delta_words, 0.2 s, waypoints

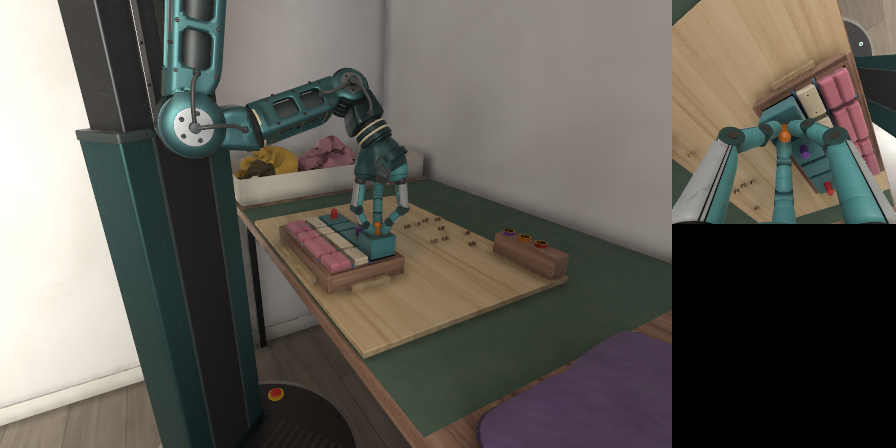R 73 268 652, -1 100 0, -84 -1 55, 10, tips 0 -12 152, 12 7 152, -12 7 152. Base. Camera 374, -1 37 93, 100 2 0

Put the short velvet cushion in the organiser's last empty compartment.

R down 14 tipaway 0 close 10t500510495i486494493m513494493 B500500500
